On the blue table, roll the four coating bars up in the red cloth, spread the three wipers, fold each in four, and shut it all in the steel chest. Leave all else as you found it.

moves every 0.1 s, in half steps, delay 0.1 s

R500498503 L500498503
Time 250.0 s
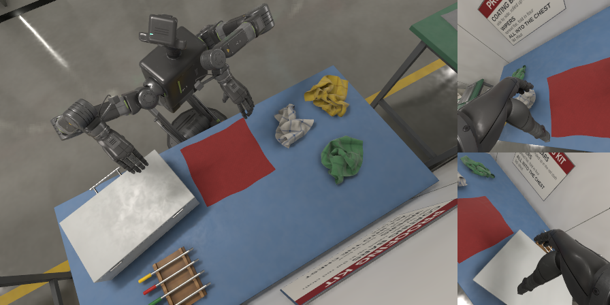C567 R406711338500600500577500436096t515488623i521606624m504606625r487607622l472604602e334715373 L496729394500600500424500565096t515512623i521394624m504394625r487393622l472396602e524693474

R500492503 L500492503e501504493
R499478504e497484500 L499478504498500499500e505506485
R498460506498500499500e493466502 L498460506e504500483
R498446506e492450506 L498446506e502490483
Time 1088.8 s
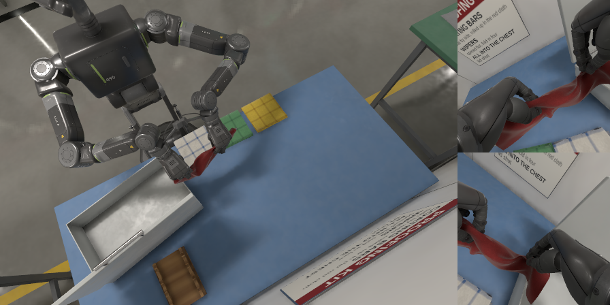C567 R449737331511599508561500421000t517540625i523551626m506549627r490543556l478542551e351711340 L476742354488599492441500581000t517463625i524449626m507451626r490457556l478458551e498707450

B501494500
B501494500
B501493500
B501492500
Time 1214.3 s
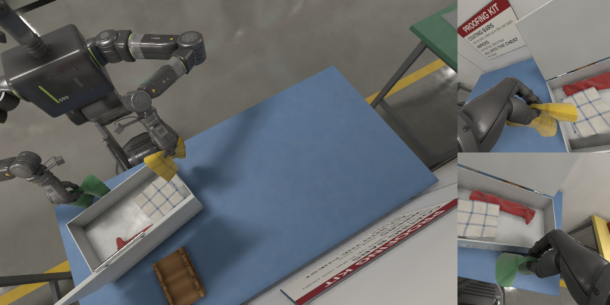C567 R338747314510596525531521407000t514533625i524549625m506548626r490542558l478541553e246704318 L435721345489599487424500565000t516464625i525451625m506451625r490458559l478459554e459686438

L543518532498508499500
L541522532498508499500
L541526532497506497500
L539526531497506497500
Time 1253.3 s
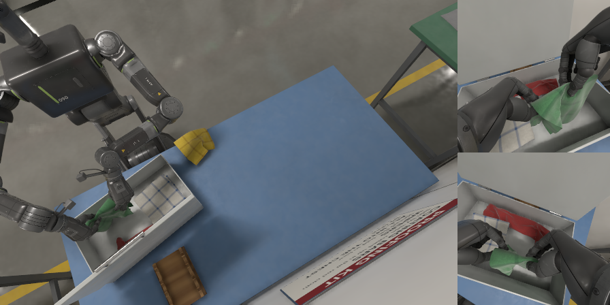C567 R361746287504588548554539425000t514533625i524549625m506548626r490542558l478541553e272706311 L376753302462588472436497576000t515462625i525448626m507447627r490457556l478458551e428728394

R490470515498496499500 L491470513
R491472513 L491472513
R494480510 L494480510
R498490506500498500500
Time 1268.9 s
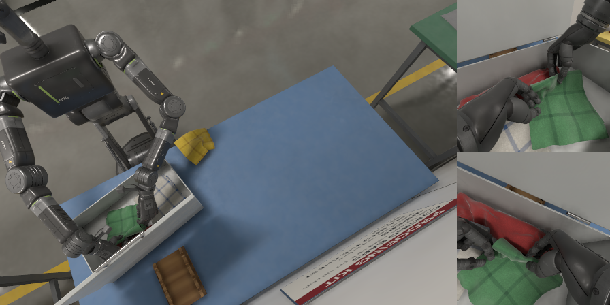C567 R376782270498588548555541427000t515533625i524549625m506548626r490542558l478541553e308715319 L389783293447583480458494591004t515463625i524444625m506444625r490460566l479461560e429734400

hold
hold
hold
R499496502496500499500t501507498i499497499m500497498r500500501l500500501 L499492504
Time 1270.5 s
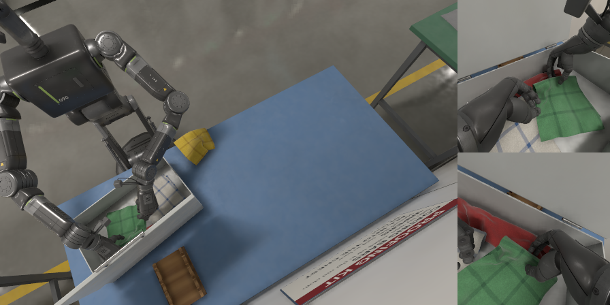C567 R378781268507595530559520422033t515523624i524571625m507571626r490540566l479540559e295718317 L392773298452586482457495590004t515463625i524444625m506444625r490460566l479461560e435730403

R504494498488500492500 L499466523502496494500
R503494497487500494500 L500468524502498494500
R505494497485498493500 L500468524502498491500e515482505
R505494497485500493500 L499468523502496491500e514480502
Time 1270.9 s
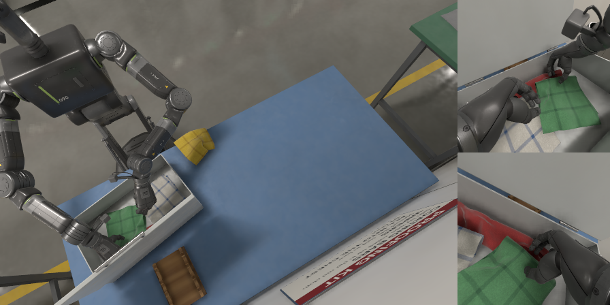C567 R379780266511597521560510421036t515521624i524573626m507572626r490540566l479540559e291719316 L393767303457588482455496589004t515463625i524444625m506444625r490460566l479461560e437727405

R503494497487500494500t500498500i500502500m500503500 L502468523502496491500
R503490497487500494500 L503470524504498493500
R505486497487500494500 L503468524502498491500
R505486497488500495500 L503470524502498491500
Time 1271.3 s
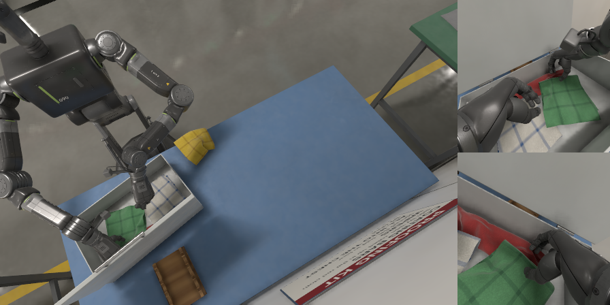C567 R380779265516598511560500420040t515520624i524574626m507575626r490540566l479540559e289720316 L393761307463591482452497588004t515463625i524444625m506444625r490460566l479461560e440724406

R503486497488500495500 L503470524502498491500
R504484498488500495500 L504470522502498489500
R503482500488500495500e490494496 L504470522502496489500t500502500i500497500m500498500
R496468507 L506478521t500508500i500492500m500492500
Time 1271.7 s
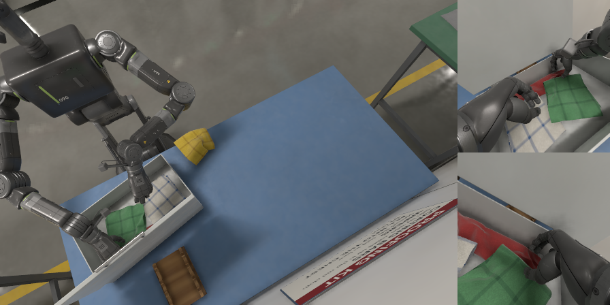C567 R381776264519598503560491420040t515520624i524574626m507575626r490540566l479540559e286720316 L395755311470594483450500587005t515463625i524443625m506443625r490460566l479461560e442721406

R484452515 L507486517504498495500
R479444521499500502500 L507490514504498495500
R478442523 L508490512502498494500
R478444523500500503500 L508490512501498496500
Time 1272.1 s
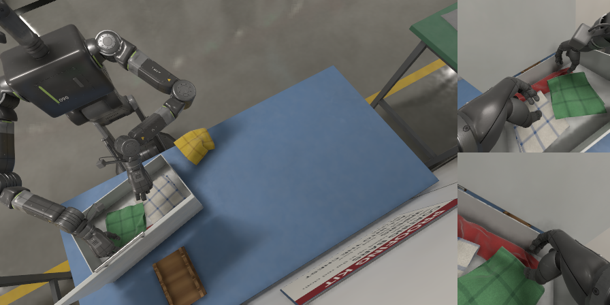C567 R378766267519598502560490421040t515520624i524574626m507575626r490540566l479540559e280716314 L397753314473595484449500586019t514470625i524436625m506436625r490460566l479461560e443720407

R480444523500500503500 L508490515503498497500
R480444523500500503500 L508490515503498497500
R480446523500500503500 L509490513503498497500
R487464515500500503500 L505492510503498497500
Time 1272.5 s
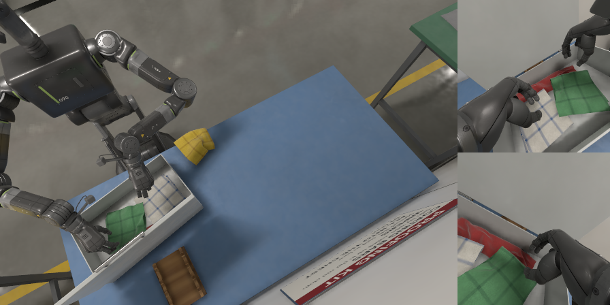C567 R373755271517599501560491421040t515520624i524574626m507575626r490540566l479540559e274712313 L399751317476596485447500585020t515471625i524436625m506436625r490460566l479461560e444718408

hold
hold
hold
hold
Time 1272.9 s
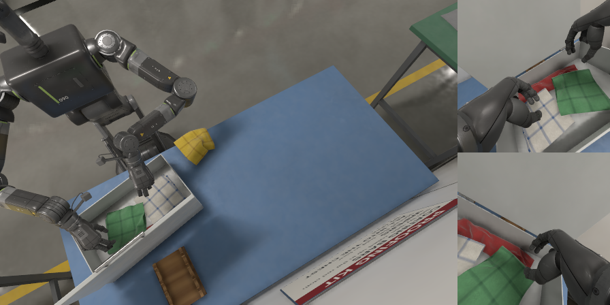C567 R373753272516599501560491420040t515520624i524574626m507575626r490540566l479540559e274711313 L399751317477596486447499585020t515471625i524436625m506436625r490460566l479461560e444718408

hold
R491494535494502495500t500497500i500502500m500502500e476502503 L500496516491500495500t500502500i500498500m500498500
R482490567489504488500t500493500i500507500m500507500e454510508 L502494528484502488500t500508500i500492500m500492500
R478490584486506485500t500493500 L504494538479502485500t500513500i500487500m500487500
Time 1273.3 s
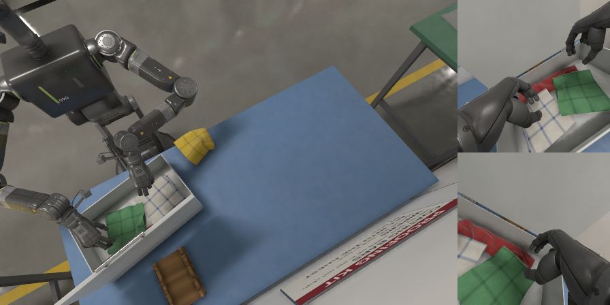C567 R372753277520598498558486420046t515517624i524577626m507578626r490540566l479540559e269712313 L399751319480596481448506585025t514473625i524433625m506433625r490460566l479461560e446719411

R478490584486506485500 L503494539479502485500t501515500i500486500m500486500
R480490581486506485500 L503494537481502486500
R482490579486506485500 L504496535482502484500i500495500
R482490579486506485500 L504496535482502484500
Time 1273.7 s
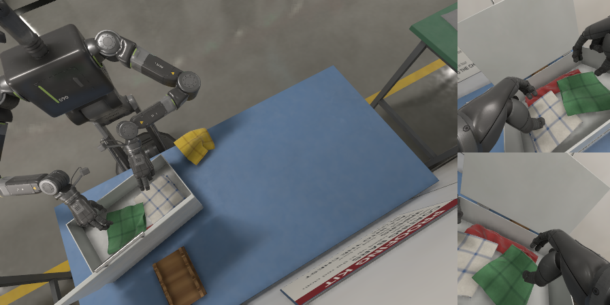C567 R368751294530594486552472420054t515512624i524581626m507582626r490540566l479540559e261718317 L400750326490594467450524584053t515487625i524419625m506419625r490460566l479461560e448721419

R480490578488506487500e480524517 L504494535481502486500e510504538
R480492581488506487500e484526515 L503494537481502486500e509504539
R482492577488504487500e491528516 L502494534481502486500e506506536
R488494551492504491500 L500498521
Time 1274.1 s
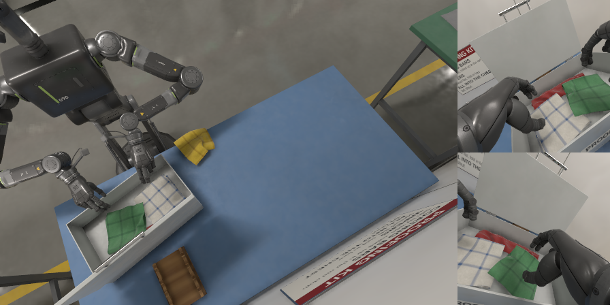C567 R364749309539589476546459421054t515512624i524581626m507582626r490540566l479540559e257724321 L402749333499589455455540580054t515488625i524419625m506419625r490460566l479461560e450722427

R494496519 L501498508495500496500
R499498502500500500500
hold
hold
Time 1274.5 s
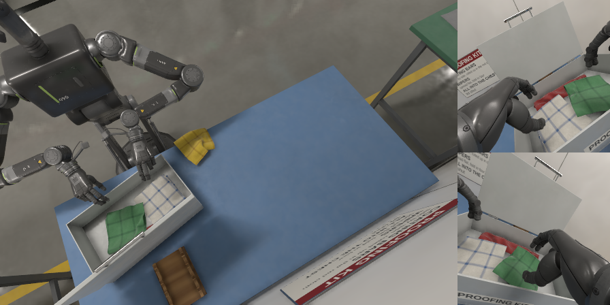C567 R363748312540588475544458421054t515512624i524581626m507582626r490540566l479540559e257725321 L402749333501588453455542579054t515488625i524419625m506419625r490460566l479461560e450722428

hold
hold
B499505500
B496514500
L502498504 B494524501
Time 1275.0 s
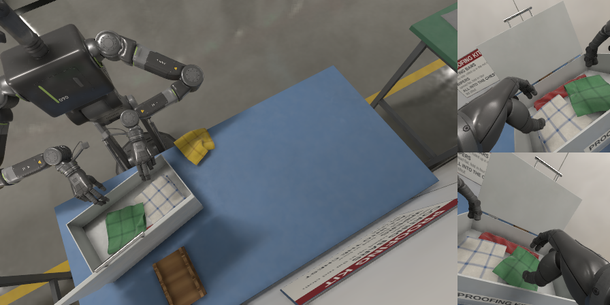C567 R364748312540588475544458421054t515512624i524581626m507582626r490540566l479540559e259725323 L402749334501588453456542579054t515488625i524419625m506419625r490460566l479461560e452723430

B491534501
R509496511 B489542501
B487550501
B486554502
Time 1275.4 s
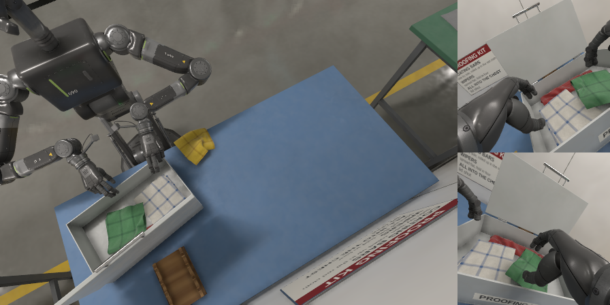C567 R376748323540588475545458421054t515512624i524581626m507582626r490540566l479540559e273725335 L415749345501588453455542579054t515488625i524419625m506419625r490460566l479461560e465722443

B484559502
B483562502
B483563502
B484562502
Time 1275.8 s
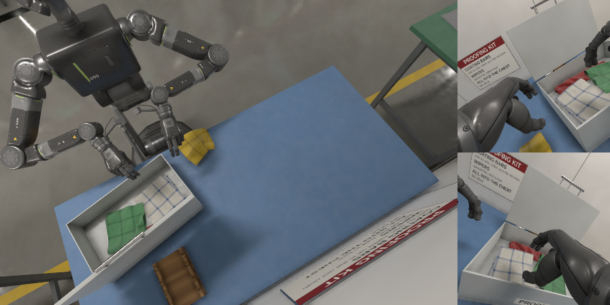C567 R396748342540588475545458421054t515512624i524581626m507582626r490540566l479540559e292725353 L434749364501588453455542579054t515488625i524419625m506419625r490460566l479461560e484723462

B484560501
B485557501
B486552501
B488545502
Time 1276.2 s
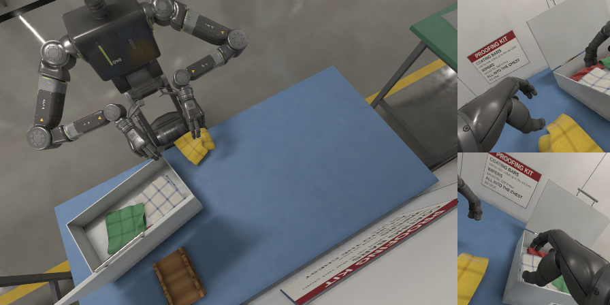C567 R416748361540588475545458422054t515512624i524581626m507582626r490540566l479540559e311725371 L454749383501588453454542578054t515488625i524419625m506419625r490460566l479461560e503723480

B491537501
B493529501
B495519500
B497509500
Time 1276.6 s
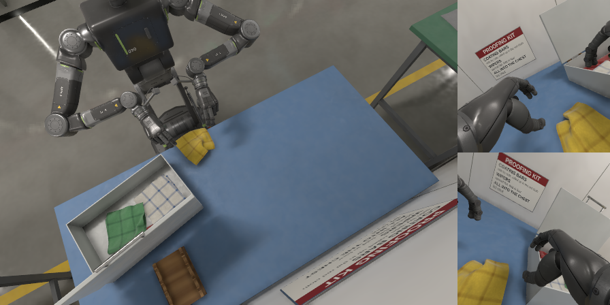C567 R428748372540588475546458422054t515512624i524581626m507582626r490540566l479540559e321725380 L466749394501588453454542578054t515488625i524419625m506419625r490460566l479461560e512723490

hold
hold
hold
hold
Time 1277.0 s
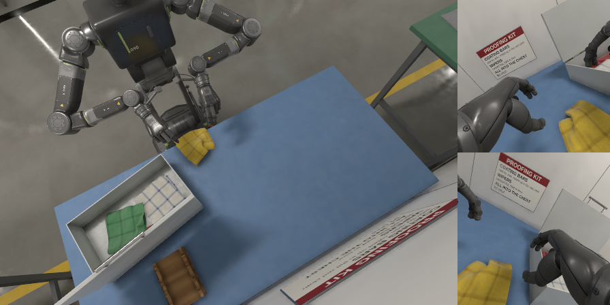C567 R428748372540588476545458422054t515512624i524581626m507582626r490540566l479540559e321725380 L466749394502588453454542578054t515488625i524419625m506419625r490460566l479461560e513723490

hold
hold
hold
hold
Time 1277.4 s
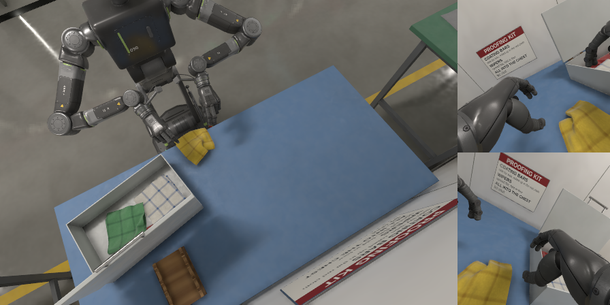C567 R428748372540588476546458422054t515512624i524581626m507582626r490540566l479540559e322725380 L466749395501588453454542578054t515488625i524419625m506419625r490460566l479461560e513723490

R490530518492498493500 L482528511491502495500
R481560537485498487500 L466558524482504493500t500504500i500496500m500496500
R477580551481496486500 L456576533477506490500
R477576551479496485500e467552548 L456574533475506492500e470558535
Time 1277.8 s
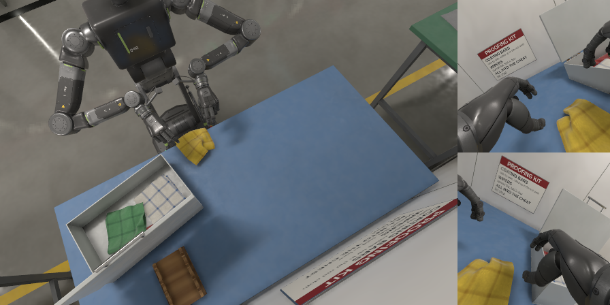C567 R426756376545584470544450425054t515512624i524581626m507582626r490540566l479540559e317733386 L462756397503584446457550575058t515490625i524416625m507417625r490460566l479461560e509731495

R479578548479496485500e471546549 L457576532477506490500e470552532
R481578544482496484500e475544550 L460574528477506490500e467550529
R483576541482496484500e481542550 L462574525477506490500e464548527
R484574534481496486500e490536542 L468574522478506492500t500502500i500498500m500498500e465544520
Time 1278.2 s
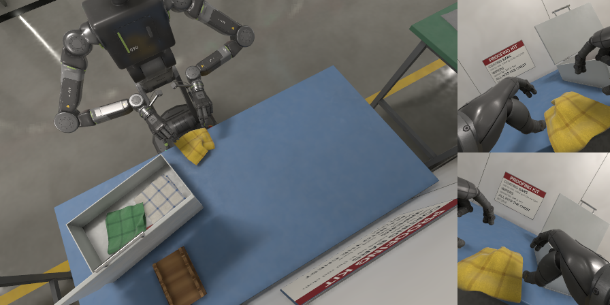C567 R423772386555574461540436434054t515512624i524581626m507582626r490540566l479540559e312742396 L454771403506574433464564568062t515492625i524415625m507415625r490460566l479461560e502741501

R489570525e499530531 L477574514485504495500e468536512
R495568515495498496500e507524522 L488570508494502498500m500498500e473528503
R502564501e513520516 L497568500e477522496
R502562494e515518513 L503566497e480518493
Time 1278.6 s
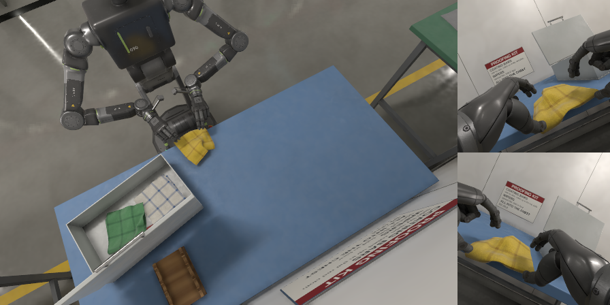C567 R421786390559568457537429440054t515512624i524581626m507582626r490540566l479540559e312747402 L449786406507568427468571563065t515493625i524413625m507413625r490460566l479461560e497748503

R501538496 L503542497
L500516500
R500498500
L500498500
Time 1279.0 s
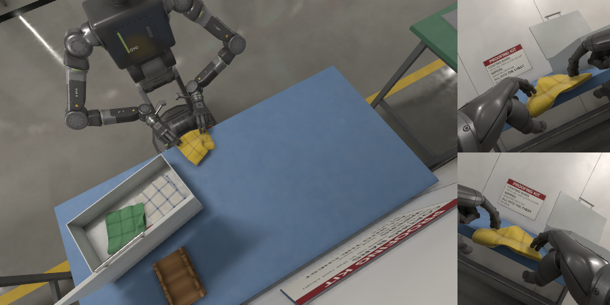C567 R421793389559568457537429440054t515512624i524581626m507582626r490540566l479540559e314749403 L450794405507568427468571563065t515493625i524413625m507413625r490460566l479461560e495749502

R501498498
hold
hold
R503500497 L503498497
hold
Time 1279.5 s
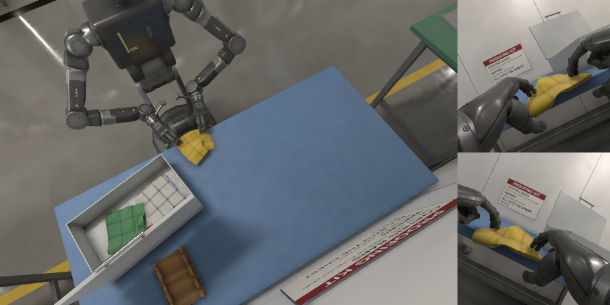C567 R421793389559568457537429440054t515512624i524581626m507582626r490540566l479540559e314749403 L450794405507568427468571563065t515493625i524413625m507413625r490460566l479461560e495749502

L503500497
hold
hold
hold
R504500493 L508504488t500503500i500497500m500497500
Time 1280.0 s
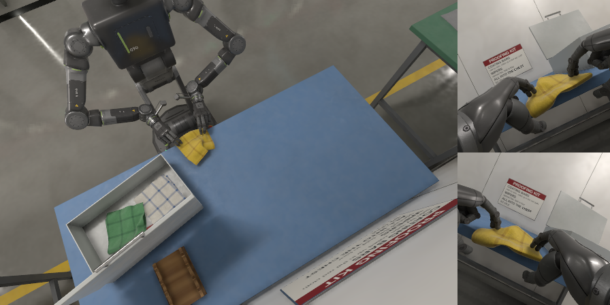C567 R421793389559568457537429440054t515512624i524581626m507582626r490540566l479540559e314749403 L450794405507568427468571563065t515493625i524413625m507413625r490460566l479461560e495749502

R506500487t500503500i500497500m500497500 L514508475t500501500i500499500m500499500
R507500485t500506500i499498500m499497499 L515506473
R506500490t500502500i500498500 L511502481
R505500491i500499500m500499500 L510498485
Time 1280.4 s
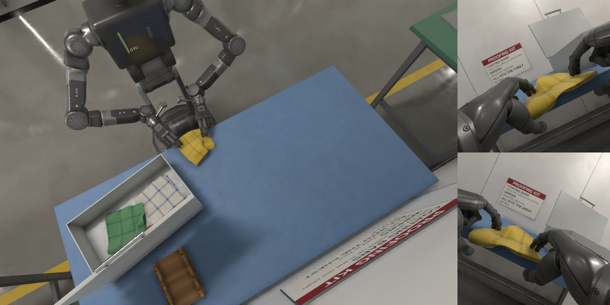C567 R423794387559568457537429440048t515516624i524579626m506579625r490540566l479540559e315749402 L453795400507568427468571563068t515495625i524412625m507412625r490460566l479461560e495749500

R504500493 L509498487
R505500491 L507500485
R505500491t500502500i500498500m500498500 L506500487t500499500i500503500m500503500
R504498493t501505500i500497500 L502496494t500497500i500504500m500504500
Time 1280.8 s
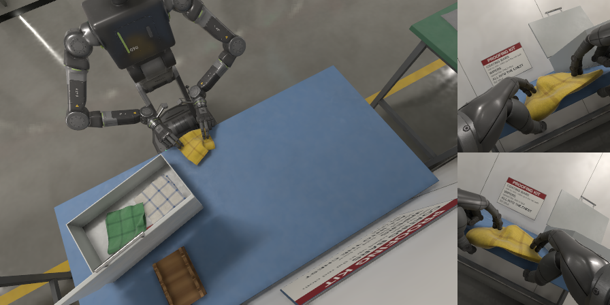C567 R424794385559568457537429440048t515515624i524578626m506578625r490540566l479540559e316749401 L454795397507568427468571563067t515495625i524413625m507412625r490460566l479461560e495749498

Rt500502500i500498500 L499494504
R501496498 L496494510t500501500
R501496498t500502500i500497500m500497500 L496494510t500491500i499505500m500504500r500500499l500500499
Rt500503500m500498500 L495494509t501481499i499509500m500509499r500500497l501500497
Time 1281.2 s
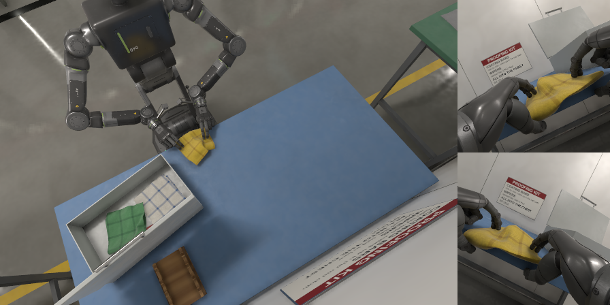C567 R424793384559568457537429440043t515518624i524576626m506576625r490540566l479540559e316749401 L454794398507568427468571563061t515492625i524417625m507416625r490460566l479461560e495749499

R500496500t501510499i499495499m500496499r500500498l500500498 L495494509t501473496i499513499m499513498
Rt500508499m500497499r500500497 L495494509t501480497i499511499m499511498r500500497l501499497
R500496500t500507499i500497499m500497499r500500497l500500497 L496492507t500488498i500508499m500508499r500500497l501500497e504496498
R500496500t500506499i500498500m500498500r500501498 L499492504t499497500m500504501r500500497l500500498
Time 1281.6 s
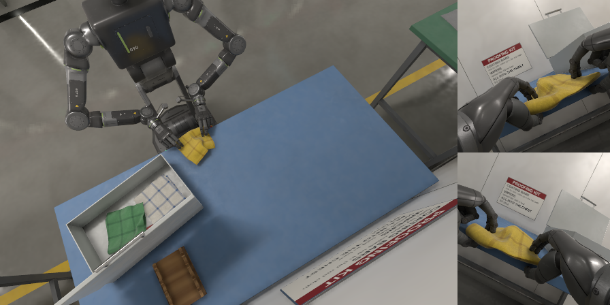C567 R424793385559568457537429440034t515522624i523571625m506572624r490540563l479540557e315748401 L452794401507568427468571563027t516473623i523431624m506430623r490460562l479461556e495749500

R500496500i500498500m500498500 L499492502i501502500r500499499l500499499
R500496500t500506499i500498500m500498500 L497494503t499500500i500502500m500502500
R500496500 L498496506t500498500i500503501m500503500l500499501
R499496502t500506499i500499500m500498500 L498496506t500497499i500503500m500503500
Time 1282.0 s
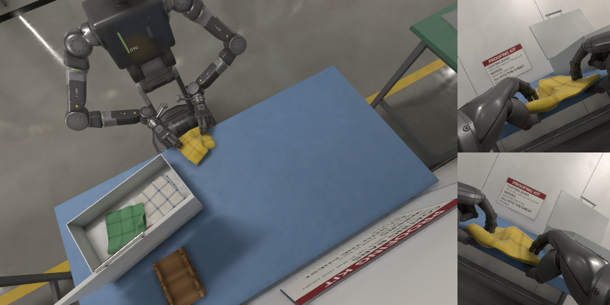C567 R424792385559568457537429440030t515524624i523568625m506570624r490541562l479540556e315748401 L452792402507568427468571563024t516472623i523434625m506433624r490459561l479460555e496748500

R499494502i500499500 L498494506t500495499i500503500m500503500r499499498l500500499
Ri500498500 Lt500494499i500504499m500504499l500500498
R500494500t500505499m500499500 L499496502t500494499i500504499m500504499r500499497
R499494502m500499500 L499494502t500495499i500504499m500504499l500499498
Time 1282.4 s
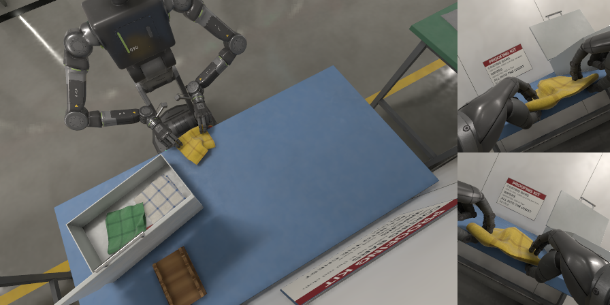C567 R423792385559568457537429440026t516527623i523567625m506568624r490541562l479540556e315748401 L452792402507568427468571563013t516466622i523439624m506438623r490459559l478460554e496748501

R499494502i500499500m500499500 Lm500503500r500499498l500499498
R500496503m500499500 L500494503i500502500r500499498
R500496503t500503500i500499500m500499500 Lt500498500i500502500m500502500
R499496502t500503500i500499500m500499500 L500496503t500497500i500502500m500502500l500500499
